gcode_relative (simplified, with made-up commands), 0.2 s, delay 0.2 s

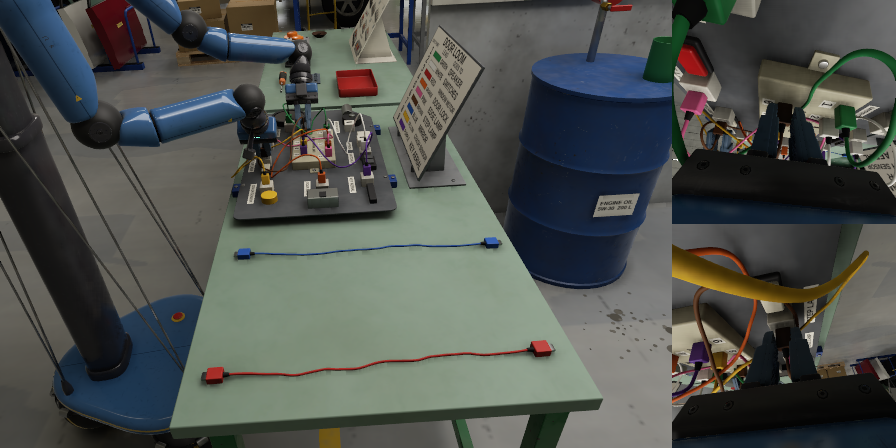R 468 31 76, 8 56 -82, -99 14 0, 18. L 595 161 77, -8 -60 -80, 99 -13 -1, 18. Base. Camera 471 -1176 634, 13 82 -56, 98 -18 -4

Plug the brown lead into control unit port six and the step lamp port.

T1 G91 G1 X0.0 Y0.0 Z0.0 A0.0 B0.0 C0.0 S30.0
T2 G91 G1 X0.0 Y0.0 Z0.0 A0.0 B0.0 C0.0 S34.6
